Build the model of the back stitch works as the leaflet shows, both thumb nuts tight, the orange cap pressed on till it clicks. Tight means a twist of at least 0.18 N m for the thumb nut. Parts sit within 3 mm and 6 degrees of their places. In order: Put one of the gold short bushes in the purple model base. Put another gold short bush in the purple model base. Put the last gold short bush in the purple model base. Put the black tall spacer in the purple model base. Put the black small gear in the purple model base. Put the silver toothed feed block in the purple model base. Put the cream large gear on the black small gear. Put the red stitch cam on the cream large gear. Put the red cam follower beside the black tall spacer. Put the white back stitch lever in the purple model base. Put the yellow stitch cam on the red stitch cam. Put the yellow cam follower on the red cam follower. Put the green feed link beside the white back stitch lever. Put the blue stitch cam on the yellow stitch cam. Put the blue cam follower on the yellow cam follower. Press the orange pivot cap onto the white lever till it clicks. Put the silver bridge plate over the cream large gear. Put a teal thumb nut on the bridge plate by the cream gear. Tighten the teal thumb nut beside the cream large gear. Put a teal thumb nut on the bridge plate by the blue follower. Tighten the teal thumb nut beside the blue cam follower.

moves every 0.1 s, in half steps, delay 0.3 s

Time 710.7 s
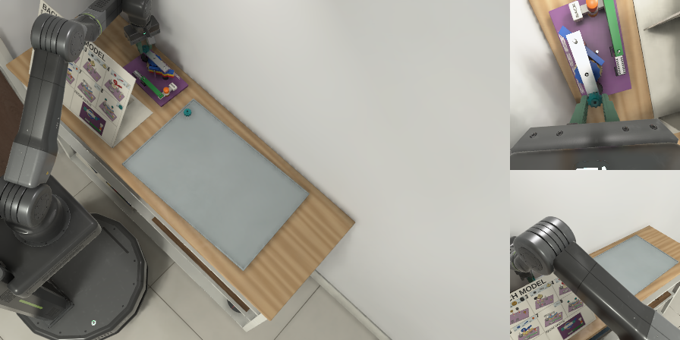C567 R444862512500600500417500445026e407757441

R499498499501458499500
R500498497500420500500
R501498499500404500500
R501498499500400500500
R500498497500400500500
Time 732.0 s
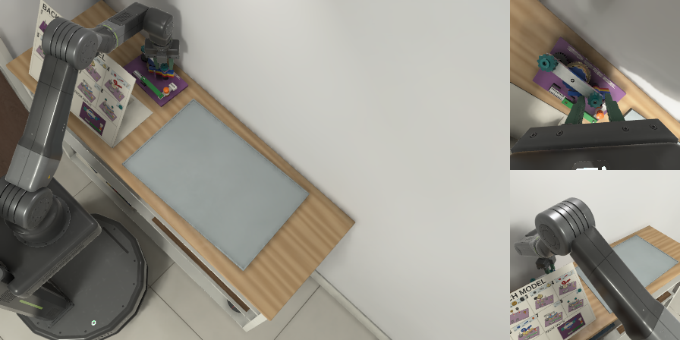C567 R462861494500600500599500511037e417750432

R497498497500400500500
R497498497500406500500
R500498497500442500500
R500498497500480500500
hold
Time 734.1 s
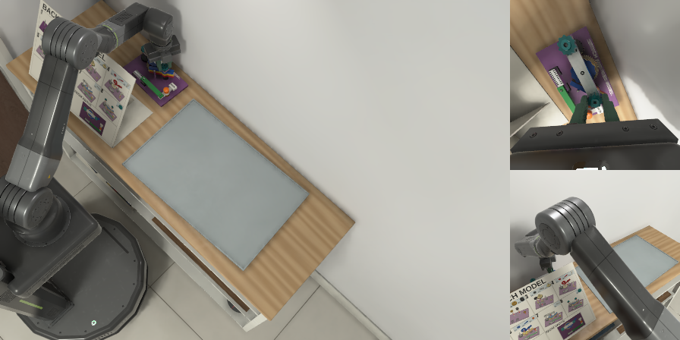C567 R462861494500600500594500535026e417750432

R499498496500602500500
R499498496500602500500
R499498496500600503500
R499498496500600503500
R499498496500600500500
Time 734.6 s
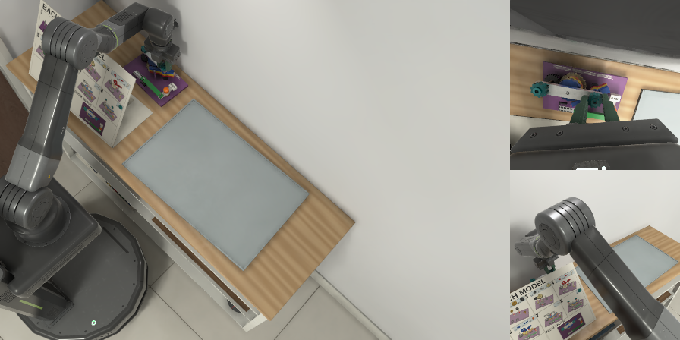C567 R462862494501600500583500445026e417750432

R499498496500600500500
R497498497501602501500
R499498496500602500500
R499498496500600500500
R499498496501600501500
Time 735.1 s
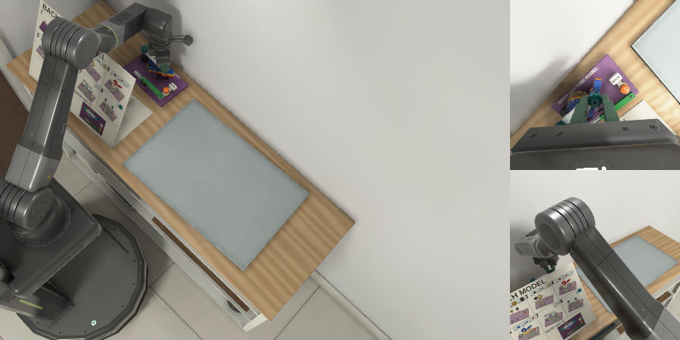C567 R462862494500600500504500400026e417750432

R499498496501594501500
R499498496500558500500
R499498496500522500500
hold
hold
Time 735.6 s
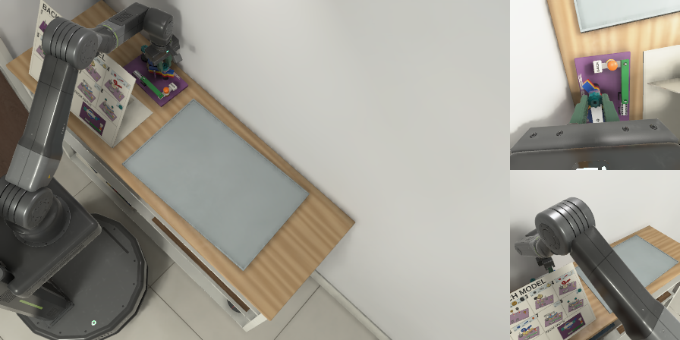C567 R462862494500600500423500436026e417750432

R497498497500498500511
hold
hold
hold
hold
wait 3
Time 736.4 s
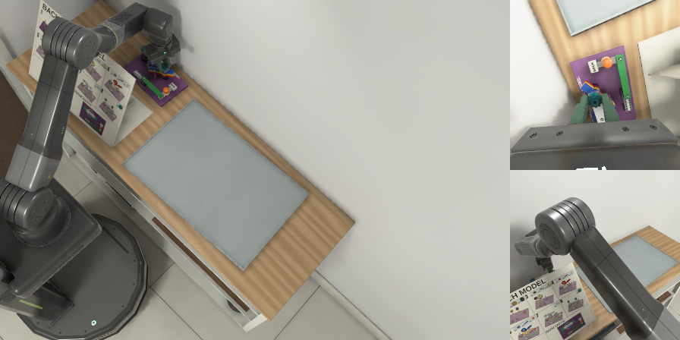C567 R462862494500600500417500444026e417750432

R501498499500494500500
R501498499500458500500
R500498497500420500500
R500498497500404500500
R500498497500402500500
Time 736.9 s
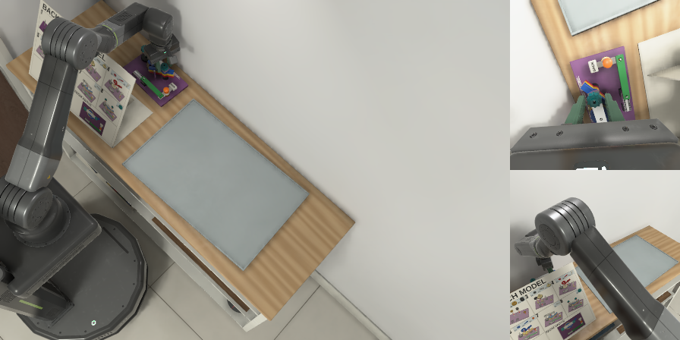C567 R462862494500600500421500439037e417750432

R500498497500400500500
R500500497500400500500
R499498499500400500500
R499498499500400500500
R499498499500400500500
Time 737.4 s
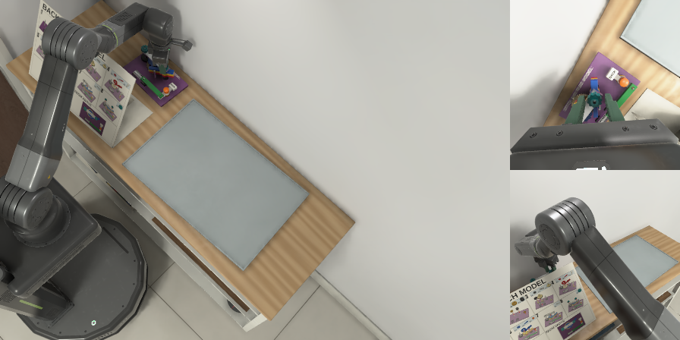C567 R462862494500600500499500400037e417750432

R500498497500400500500
R500498497500400500500
R500498497500400500500
R500498497500400500500
R500498497500400500500
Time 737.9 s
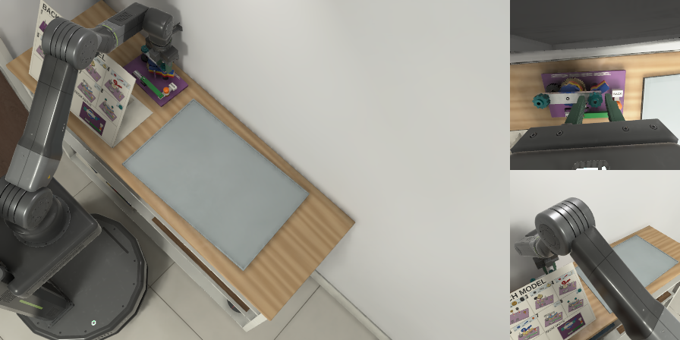C567 R462862494500600500580500441037e417750432

R500498497500402500500
R499498499500402500500
R499498499500400500500
R500498497500400500500
R500498497500400500500
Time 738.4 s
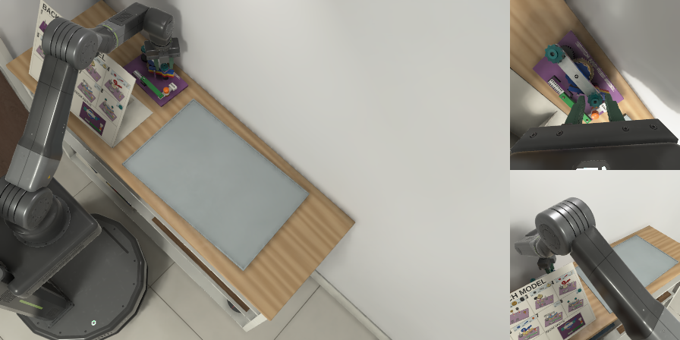C567 R462861494500600500596500530037e417750432

R500500497500406500500
R499500499501442499500
R499498499501480499500
hold
R500498497500500500463
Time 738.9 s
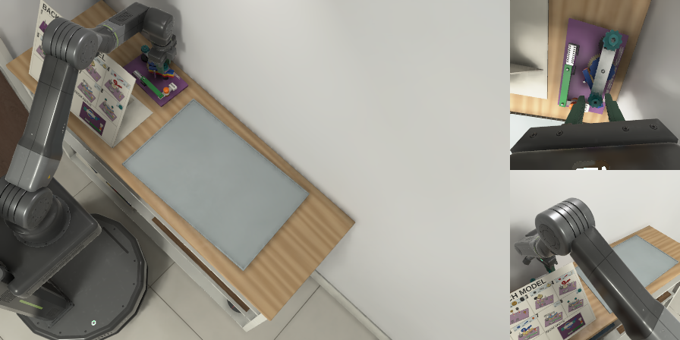C567 R462862494500600500537500593037e417750433

hold
hold
hold
R500498497501508501500
R500498497501542501500
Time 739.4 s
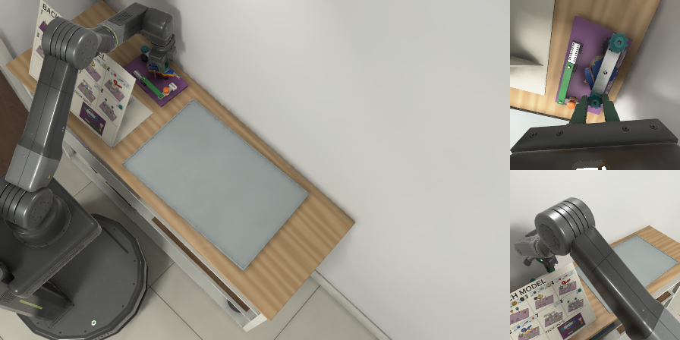C567 R462862495500600500534500594026e417750432

R500498497500580500500
R500498497500596500500
R499498496500600500500
R499498496500600500500
R499498496500600500500
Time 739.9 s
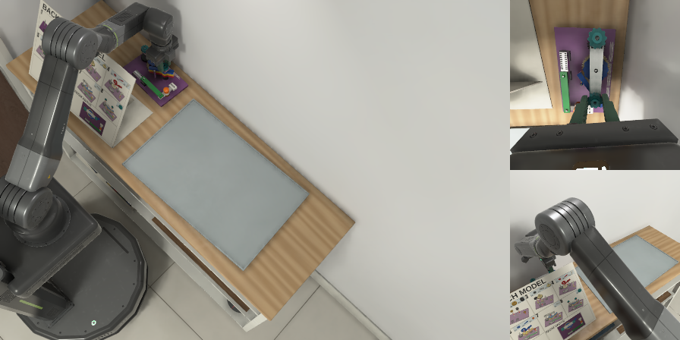C567 R462862495500600500568500573026e417750432

R499498496500600500500
R499498496500600500500
R499498496500600500500
R499498496500600500500
R499498496500600500500
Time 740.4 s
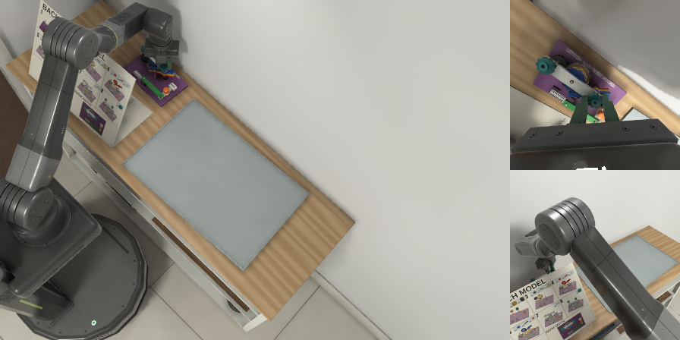C567 R462862495500600500599500488026e417750432

R499498496500600500500
R499498496500600500500
R497498497500600500500
R497498497500600500500
R497498497500600500500
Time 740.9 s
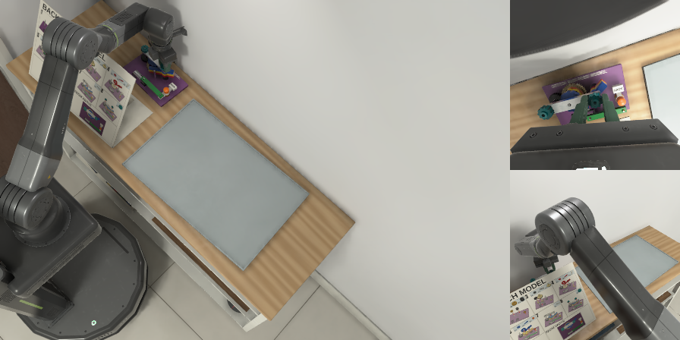C567 R463862495500600500549500413026e417750432

R497498497499600501500
R497498497501598501500
R497498497500600500500
R497498497499594501500
R497498497501558501500
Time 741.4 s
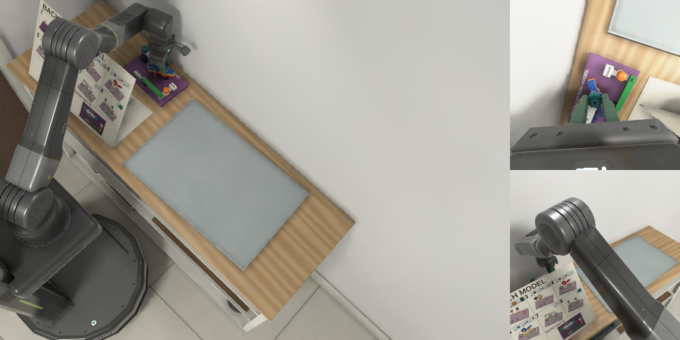C567 R463862494500600500458500409026e417750432

R497498497500520500500
hold
hold
R499498499500498500511
hold
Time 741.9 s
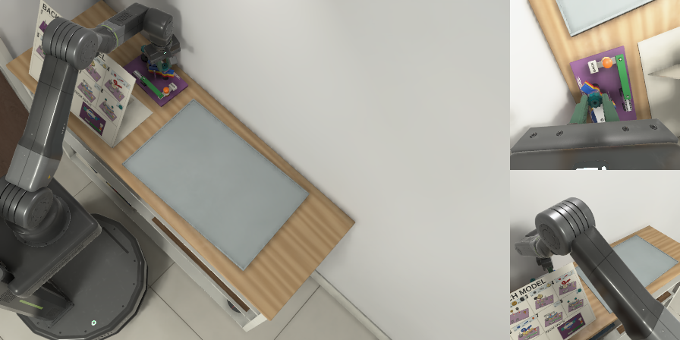C567 R462862494500600500417500444026e417750432

hold
hold
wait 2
R500498497501494501500
R500498497501460501500
R500498497500420500500
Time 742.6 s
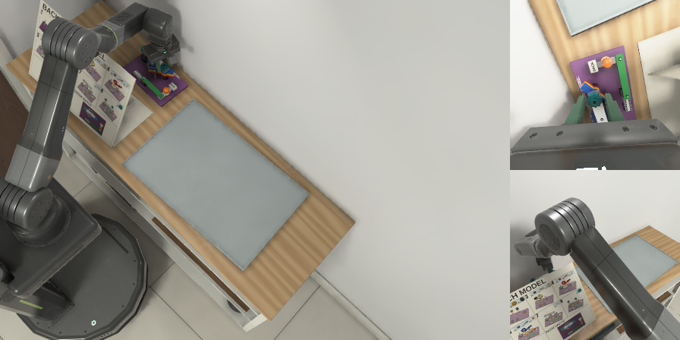C567 R462862494500600500417500444037e417750433

R500498497500402500500
R499498499500400500500
R500498497500402500500
R500498497500400500500
R500498497500400500500
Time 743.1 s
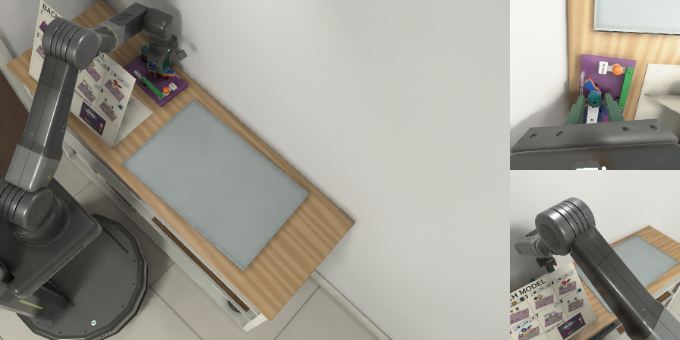C567 R462862494500600500454500411037e417750432

R499498499500400500500
R499498499500400500500
R500498497500400500500
R500498497500400500500
R500498497500400500500
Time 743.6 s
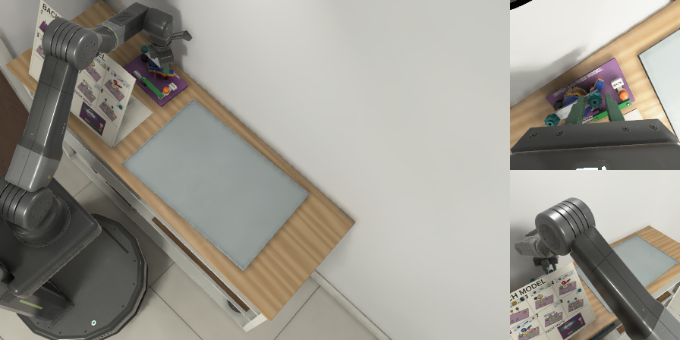C567 R462862494500600500545500410037e417750433

R499498499500400500500
R499498499500402500500
R500498497501402501500
R500498497501400501500
R500498497501400499500
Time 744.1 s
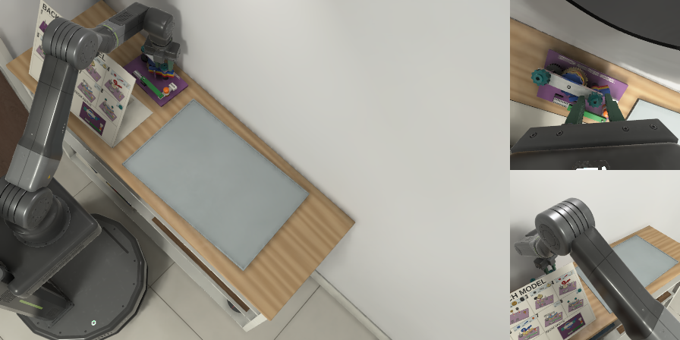C567 R462862494500600499599500484037e417751433

R499498499501400499500
R499498499500400500500
R500500497500406500500
R500500497500442500500
R500498497500480500500
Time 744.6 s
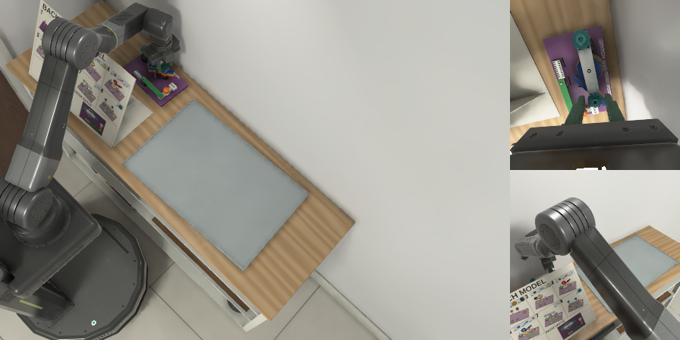C567 R462862494500600500571500570037e417750432

hold
R500498497500500500463
hold
hold
hold
hold
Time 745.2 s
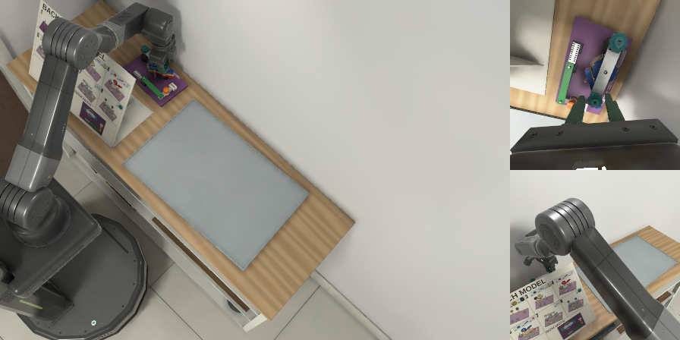C567 R462862494500600500534500594037e417751433

hold
R499498496501508499500
R499498496500542500500
R499498496500580500500
R499498496500598500500
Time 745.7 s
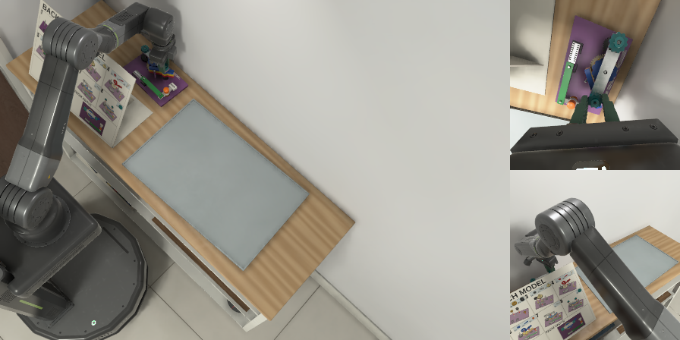C567 R462862494500600500534500594026e417751433

R499498496500600500500
R499498496500600500500
R499498496500600500500
R499498496500600500500
R499498496500600500500
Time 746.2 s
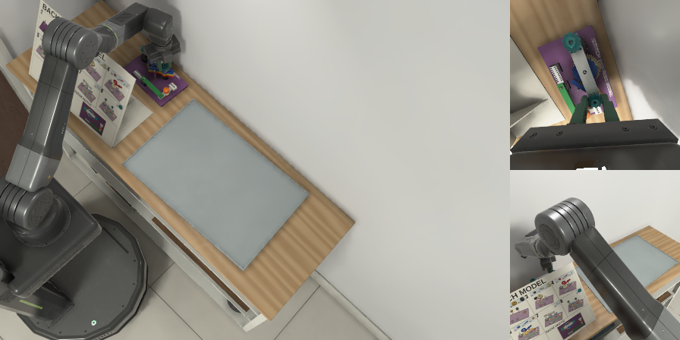C567 R462862494500600500590500543026e417750432

R499498496500600500500
R499498496500600500500
R497498497500600500500
R497498497500602500500
R497498497500602500500
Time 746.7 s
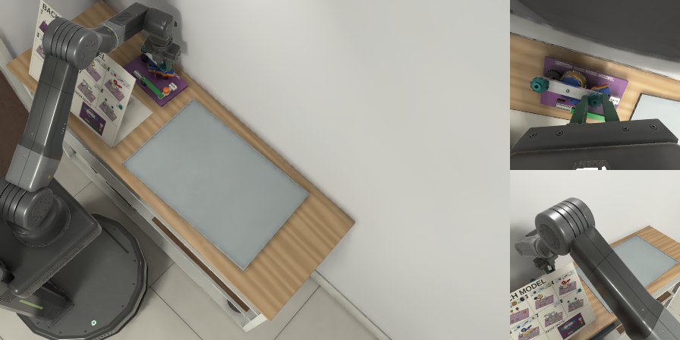C567 R462862494500600500588500453026e417750432

R499498496500600500500
R499498496500600500500
R497498497500600500500
R497498497500600500500
R497498497500600500500
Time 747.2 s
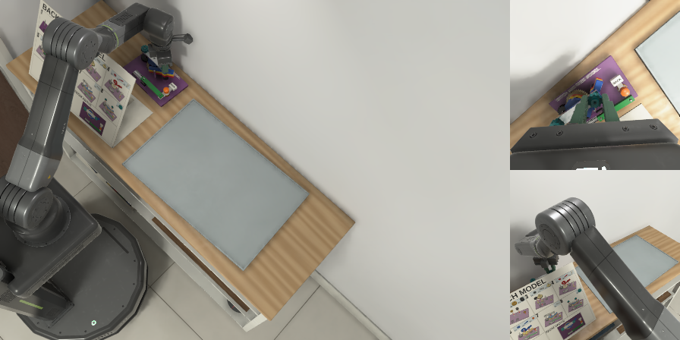C567 R462862494500600500513500401026e417750432

R497498497499600501500
R497498497499594501500
R497498497499560501500
hold
hold
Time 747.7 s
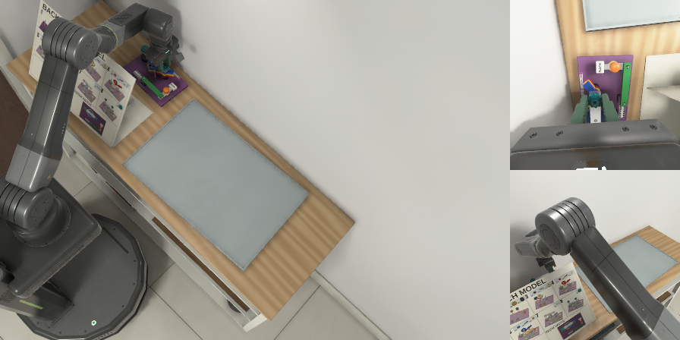C567 R462862494500600500428500430026e417750432

hold
R497498497499500501511
hold
hold
hold
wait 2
